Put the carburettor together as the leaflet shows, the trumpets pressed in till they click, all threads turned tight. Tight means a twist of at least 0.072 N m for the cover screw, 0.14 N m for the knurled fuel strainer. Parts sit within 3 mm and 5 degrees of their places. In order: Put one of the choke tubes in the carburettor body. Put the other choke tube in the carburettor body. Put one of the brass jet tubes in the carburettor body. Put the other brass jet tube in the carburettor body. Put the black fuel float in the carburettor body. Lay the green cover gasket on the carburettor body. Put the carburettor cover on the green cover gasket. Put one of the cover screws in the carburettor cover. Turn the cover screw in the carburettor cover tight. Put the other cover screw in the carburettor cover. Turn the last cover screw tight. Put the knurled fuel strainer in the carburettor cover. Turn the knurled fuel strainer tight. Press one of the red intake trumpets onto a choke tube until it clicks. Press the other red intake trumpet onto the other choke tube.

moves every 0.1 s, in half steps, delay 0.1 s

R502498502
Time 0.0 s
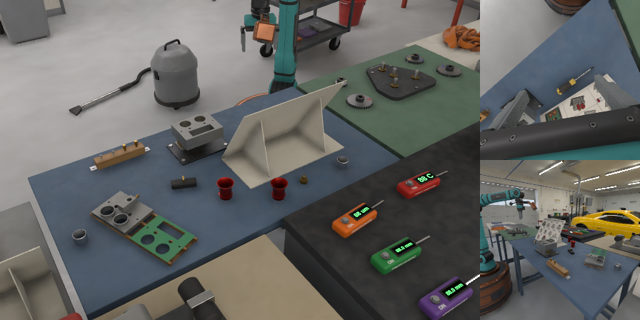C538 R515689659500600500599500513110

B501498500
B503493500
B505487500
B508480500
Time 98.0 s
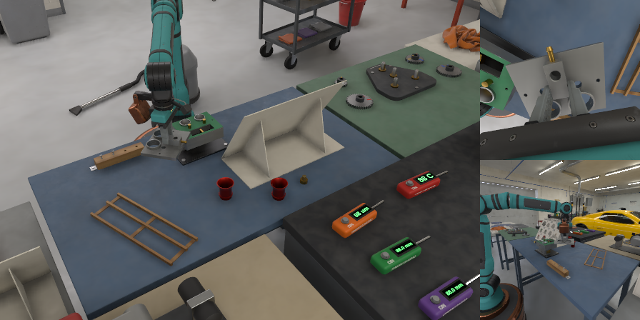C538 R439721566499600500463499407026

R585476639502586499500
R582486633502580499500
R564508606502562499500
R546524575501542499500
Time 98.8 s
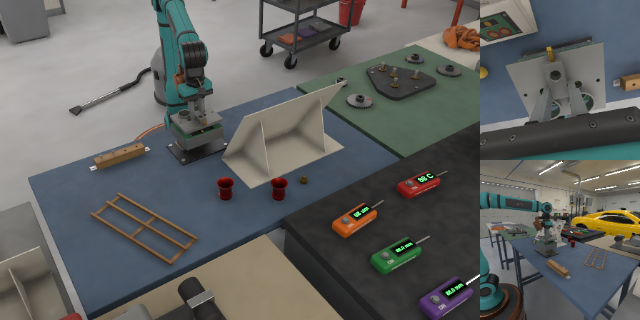C538 R458723596500600501415500447026

hold
hold
R499496502
R497500501
R497504501
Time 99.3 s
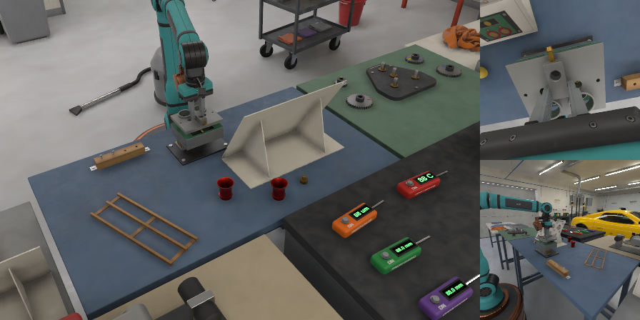C538 R458723596499600500415500447026

R497506501
R499506502
R499508502
R501508503
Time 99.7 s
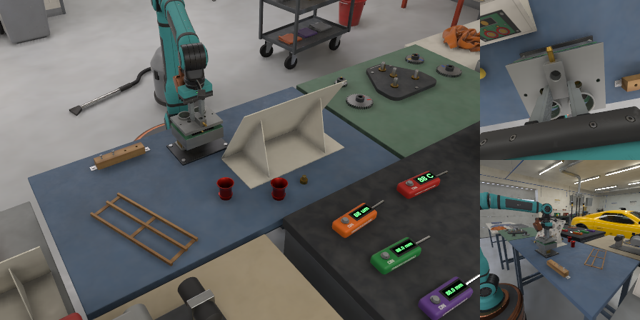C538 R457725596499600500415500447026

R501508503
R501508503
R499508502
R499504502
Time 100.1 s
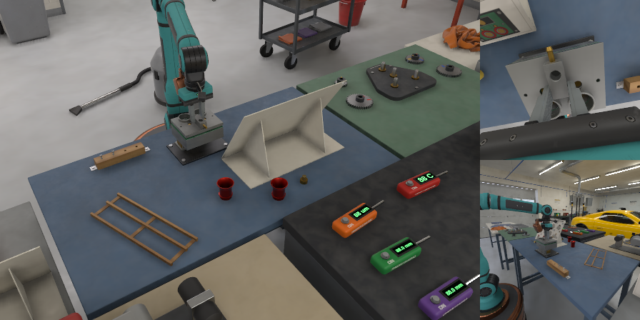C538 R457727596499600500415500447026

R499500502
hold
hold
R499498502500500500510
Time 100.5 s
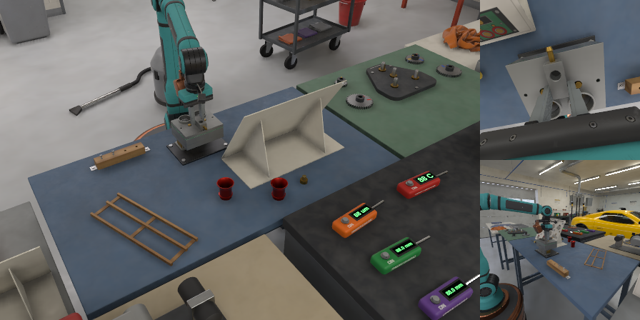C538 R457728596500600500415500447026

R499498502500500500508
hold
hold
hold
hold
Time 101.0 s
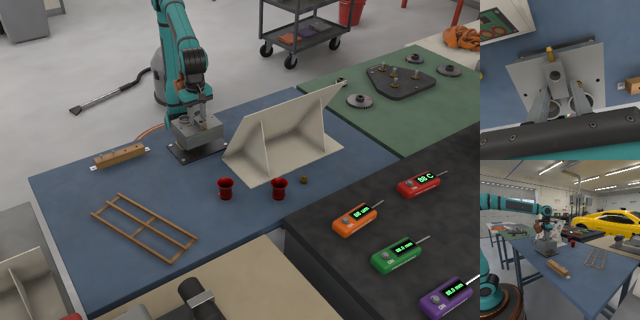C538 R457728596500600500415500447034

R499480502
R497462501500496500500
R479450496500482500500
R453454492500464500497
R416470482498438499500
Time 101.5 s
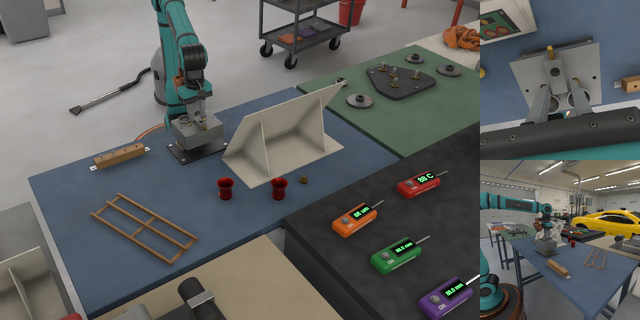C538 R456722595500600500418500443034

R382490476500416500500
R363510473499402501500
R356522470498398501496
R354532470498396501500
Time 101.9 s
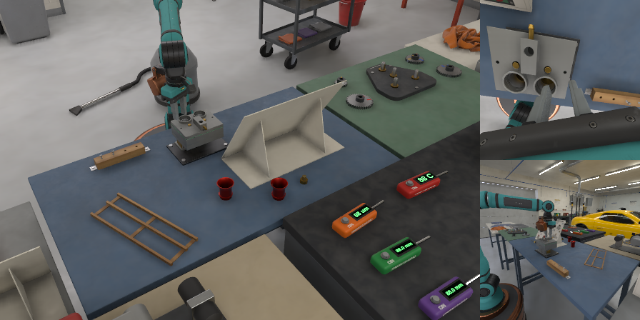C538 R437721591500600500454500411027

R355536471498396501500
R354544469499394502500
R352548470500392502497
R353554470500390502500
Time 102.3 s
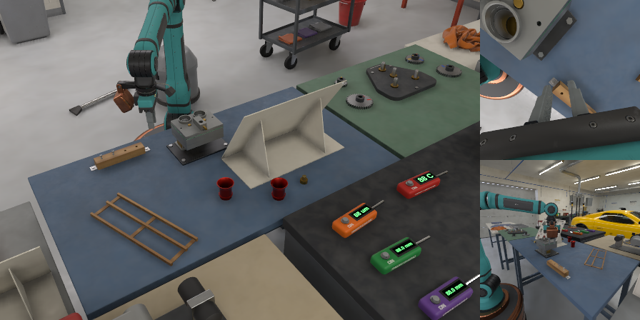C538 R413727585501600500514500401024

R355560470500390502500
R370562474499404502500
R393562480499422502500
R428548488499450502500
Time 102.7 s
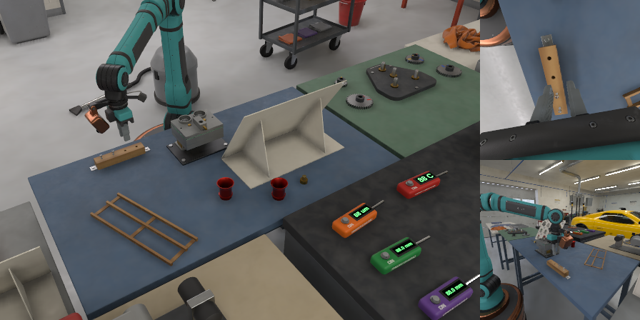C538 R390737580501600501567500426024

R463528494499474501500
hold
R498500501
hold
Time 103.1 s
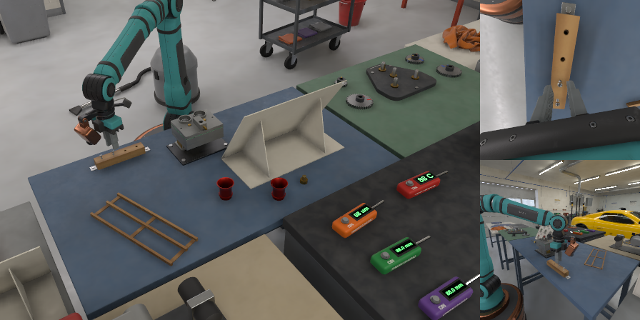C538 R383742579501600500579499438024

hold
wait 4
R500510500
R499520498498498501500
R499528498
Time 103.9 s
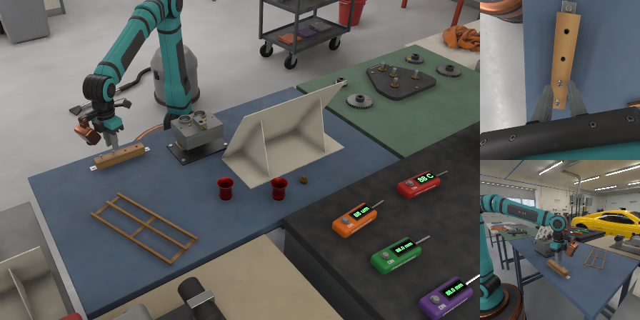C538 R383744579501600500579500438024

R499524498
R500516500
hold
hold
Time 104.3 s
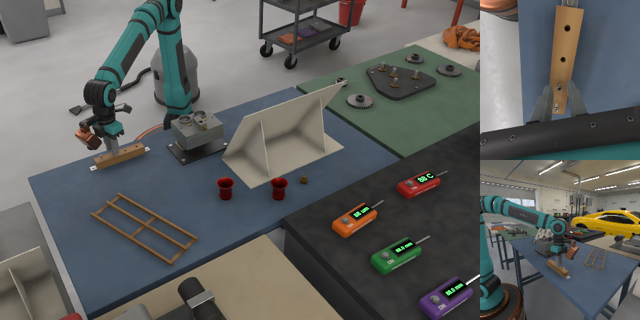C538 R382748578500600500579500439024

hold
R501498502500500500476
hold
hold
hold
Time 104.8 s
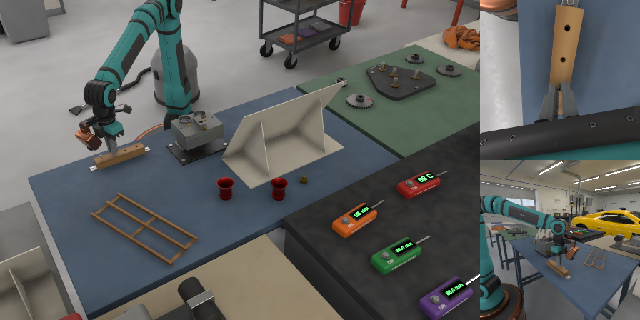C538 R382748578500600500579500439008

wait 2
R501476502
R505454504
R529428511498488501500
R556414520500470500500
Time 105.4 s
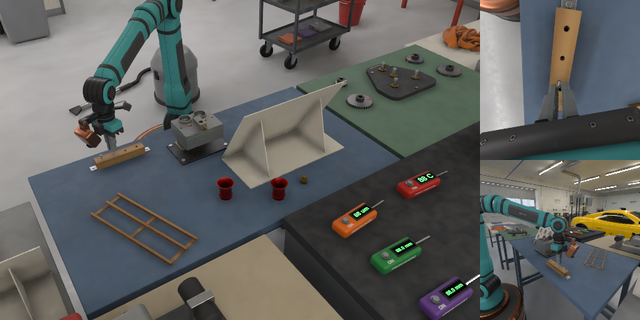C538 R383742579500600500580500440008

R593410530500444500500
R621412539500424500500
R639420544500410500500
R649426547500404500500
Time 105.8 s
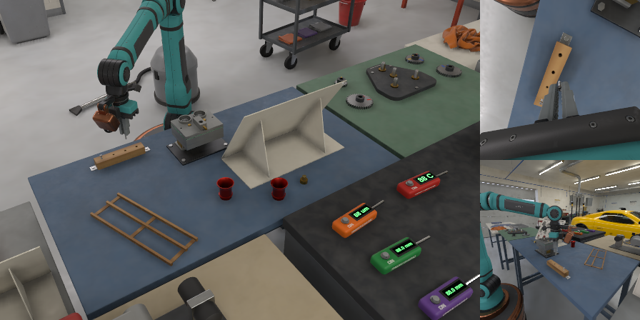C538 R401727584499600499597501475008

R653434549501402498500
R655440549502402498500
R657448551502402498500
R658454550500400498500
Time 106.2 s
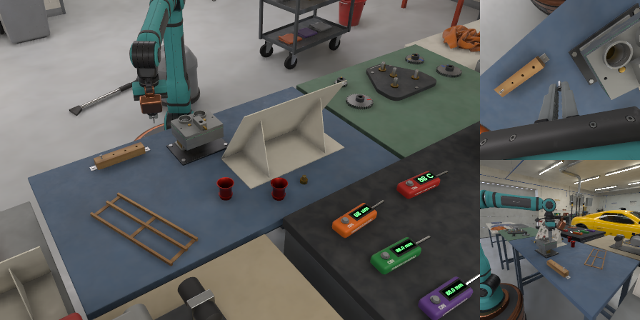C538 R427717592499600500595501531008

R660462552501400498500
R662472552502402496500
R661490552502404497500
R654508549503410497500
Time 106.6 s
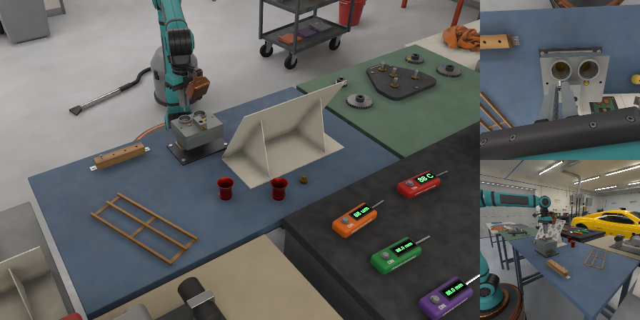C538 R454712600499600499563501578008

R619536540500428497500
R579554527501450497500
R540548514501474497500
hold
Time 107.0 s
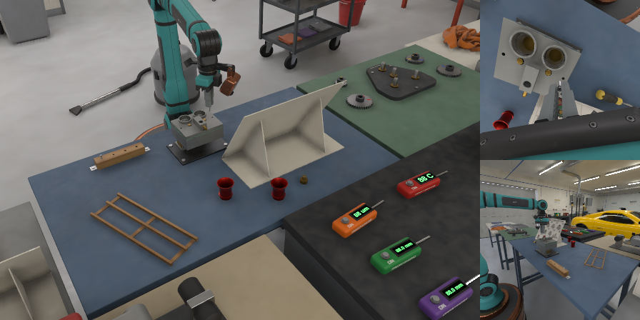C538 R470719605500600500533500594008

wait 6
R499498503
hold
hold
R498500501
R498504501
